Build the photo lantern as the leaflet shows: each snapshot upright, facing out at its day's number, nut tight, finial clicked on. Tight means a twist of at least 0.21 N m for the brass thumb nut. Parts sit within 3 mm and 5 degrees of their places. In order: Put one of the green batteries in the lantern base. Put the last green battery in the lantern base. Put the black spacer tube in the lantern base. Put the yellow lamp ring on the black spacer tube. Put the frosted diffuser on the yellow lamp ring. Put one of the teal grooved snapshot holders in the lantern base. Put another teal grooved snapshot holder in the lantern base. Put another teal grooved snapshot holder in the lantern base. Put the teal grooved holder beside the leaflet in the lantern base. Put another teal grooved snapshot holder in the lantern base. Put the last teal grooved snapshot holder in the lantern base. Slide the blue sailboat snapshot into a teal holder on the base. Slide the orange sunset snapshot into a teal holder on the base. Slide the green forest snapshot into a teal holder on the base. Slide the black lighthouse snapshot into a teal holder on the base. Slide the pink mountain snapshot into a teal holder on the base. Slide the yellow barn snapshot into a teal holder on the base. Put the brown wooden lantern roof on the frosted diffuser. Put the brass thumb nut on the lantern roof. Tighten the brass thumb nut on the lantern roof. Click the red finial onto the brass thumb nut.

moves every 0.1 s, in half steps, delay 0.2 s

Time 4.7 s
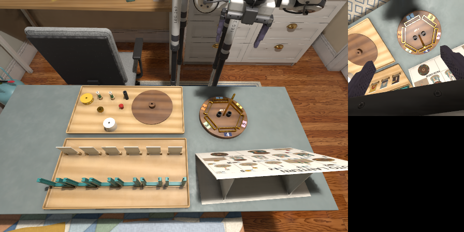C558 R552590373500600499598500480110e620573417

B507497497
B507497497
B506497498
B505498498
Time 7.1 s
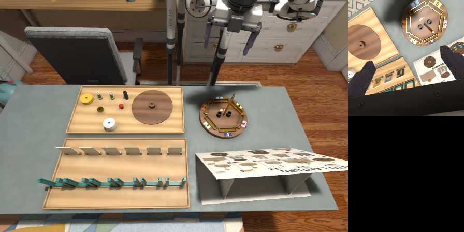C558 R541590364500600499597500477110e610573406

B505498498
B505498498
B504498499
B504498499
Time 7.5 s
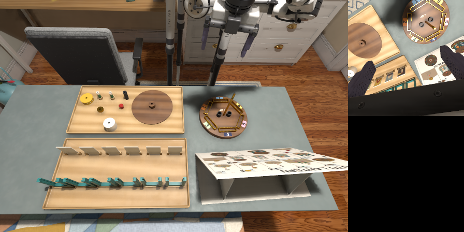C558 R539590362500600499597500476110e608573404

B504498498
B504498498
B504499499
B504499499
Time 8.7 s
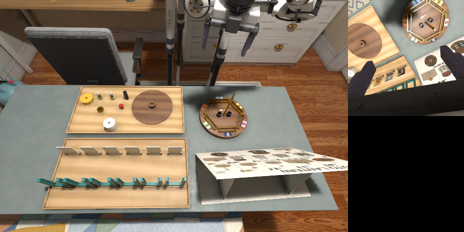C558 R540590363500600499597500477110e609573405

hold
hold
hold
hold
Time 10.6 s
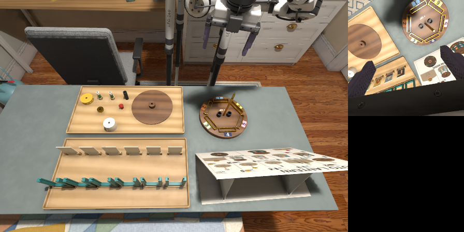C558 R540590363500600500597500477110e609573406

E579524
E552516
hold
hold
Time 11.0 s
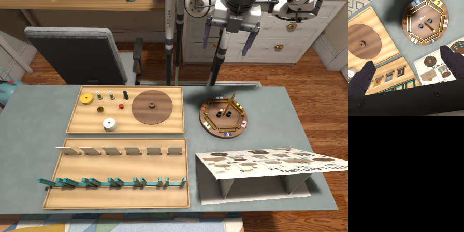C558 R541590364500600499597500477110e609573406

hold
hold
hold
hold
R469514503501492502495e493466505
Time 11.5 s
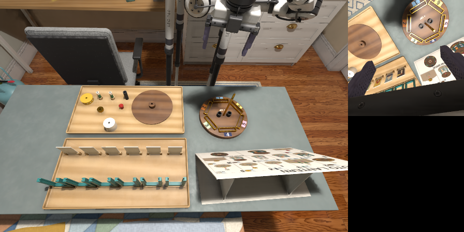C558 R541590364500600499597500477110e609573406

R436530507503484501488e487426511
R414540511503478503500e472404506
R402546511504474505480e463422480
R393552512504472505500
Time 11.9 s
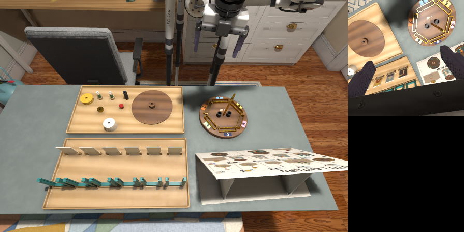C558 R532594365500600501599500484109e608566407

R389554511506470504492e448492411
R388552510506470504500e442504402
R389552511504472505493e434522397
R390552513504472505500e426516406
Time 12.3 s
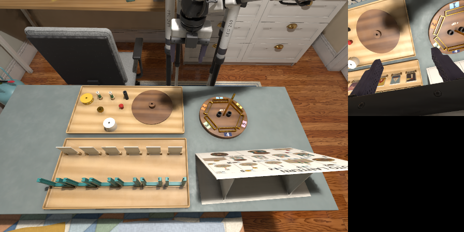C558 R510604367497600504600503505082e599555396

R387552512506470504493e416510412
R388552510505470502500e409524410
R387552512505472502492e403528417
R387552512506472504500
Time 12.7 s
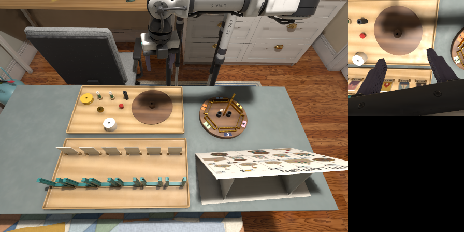C558 R486615369494600507596505526068e583557376

R389552511506470504492
R389552511507470502500
R389552511507472502493
R389552511505472502500
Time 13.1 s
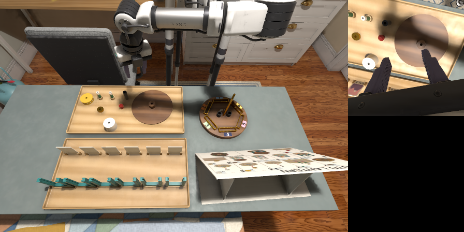C558 R463626372490599509589504546052e562561361

R393550512505472502494
R402548511507474502500
R414546509507478502497
R436550507505480502500
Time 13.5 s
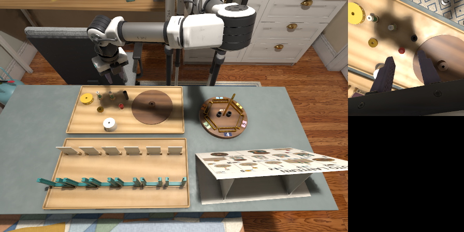C558 R441637374488599512578502563039e539564353

R459556505503484503500
R480554503501490502500
R492544501
R498526501
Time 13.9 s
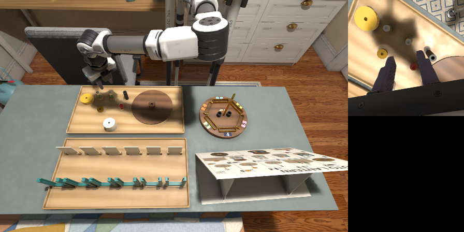C558 R429648375485598514569500572036e525571351

R500510500
hold
hold
hold
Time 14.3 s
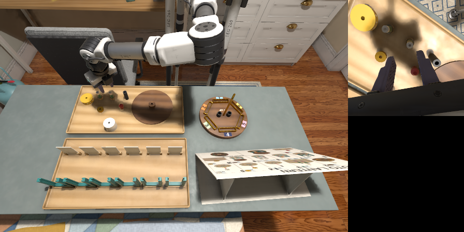C558 R428653375485598514568500573036e523574350

hold
hold
R498500501
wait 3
R499516509
R496530517
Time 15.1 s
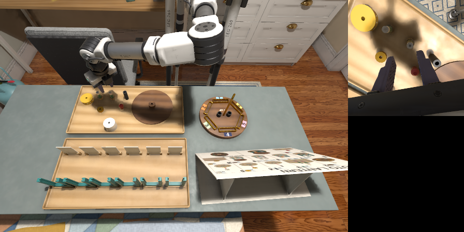C558 R428653375485598514569500573036e523574350

R494542517
R495548515
R496548512
R498542507
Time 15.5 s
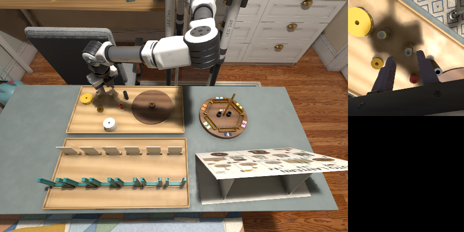C558 R427660378485598514569500573036e521576350

R498534501
R500528500
R500514500
R500504500
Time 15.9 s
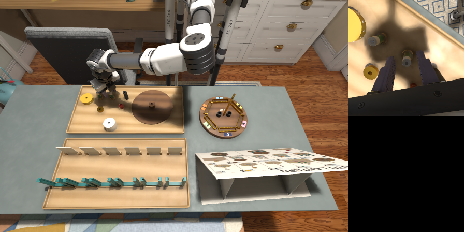C558 R427668379485598514569500573036e519581349

hold
R500500500500500500464
hold
hold
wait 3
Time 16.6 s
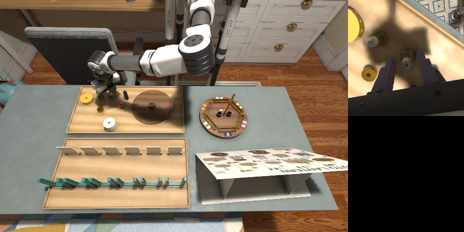C558 R427669379485598514569500573035e518582349

hold
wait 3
R500492500
R500484500
R500476500
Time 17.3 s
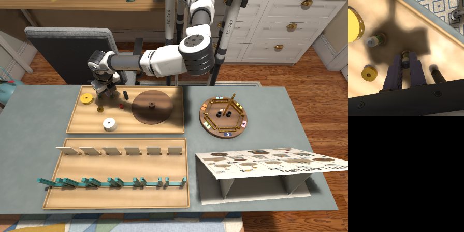C558 R427669379485598514569500573013e518582349

R500466500
R504444499
R510422498502498499500
R532406494500494500500
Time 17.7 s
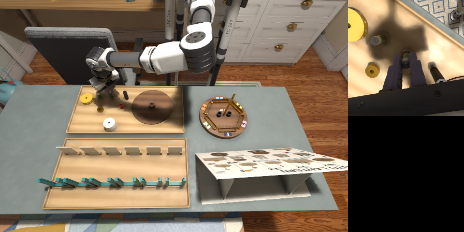C558 R427664379485598514569500573013e519579350

R559404493500490500500
R591422487500488500500
R611444484502488499500
R622462482502488499500
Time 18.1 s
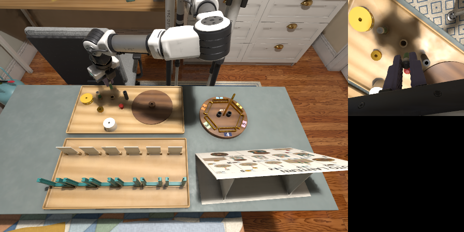C558 R433646378484598513565501576013e529569351

R626468483502486499500
R629470484502486499500
R628470482501488497500
R626472483499488498500
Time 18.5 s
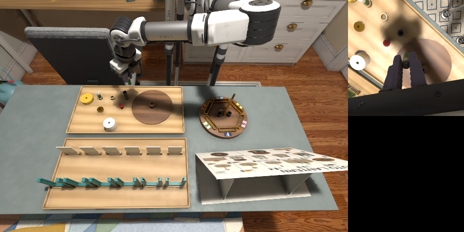C558 R458636375483598512558500581013e557562358

R626472483500488500500
R628472482502488499500
R628470482502488499500
R626470483502486499500
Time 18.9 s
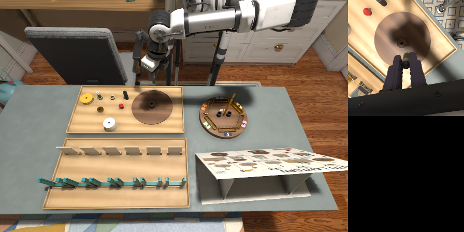C558 R485630372482598510550501586013e585561376

R626470483500486500500
R627470480499488498500
R627472480501488497500e548514612
R628472482502488499500e536512608
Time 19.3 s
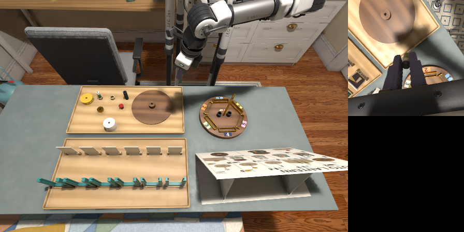C558 R512623368481598508542500591013e605564402

R628470482500488500500
R628470482500486500500
R627472480500486500500
R627478480500488500500
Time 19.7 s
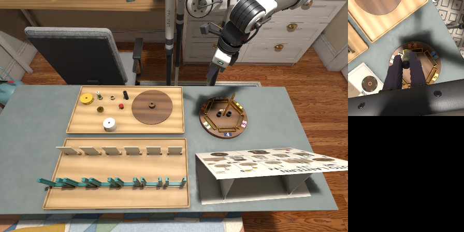C558 R538617364480598507534500594013e614567425

R625490481499488498500
R610530485501486497500e505520541
R585572488502488499500
R548600491500492500500
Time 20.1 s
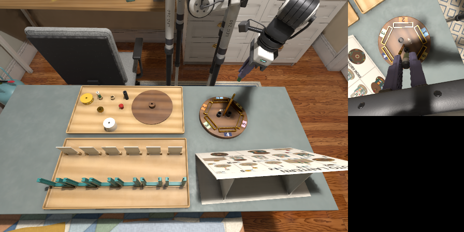C558 R565612361479598505525501597013e616571439

R519606495
R504596499
R500582500
R500568500
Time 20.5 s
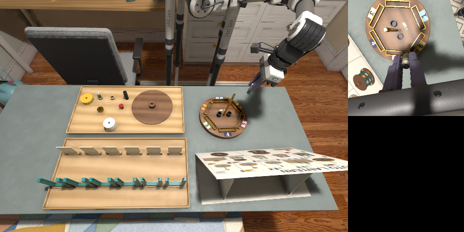C558 R577630359479598504519500598013e617581443

R500552500
R499530498
R500512500
hold
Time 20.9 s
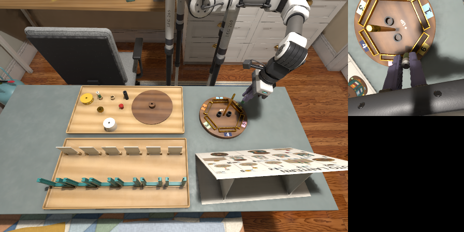C558 R577645359479598504519500598013e617588443

hold
hold
R480508492
R460518485502502499500
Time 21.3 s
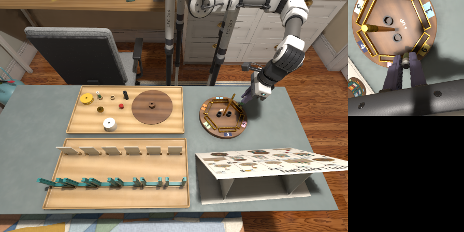C558 R577646359479598504519500598013e617589443

R454524485
R462526489499502498500
R478528493
R490530497
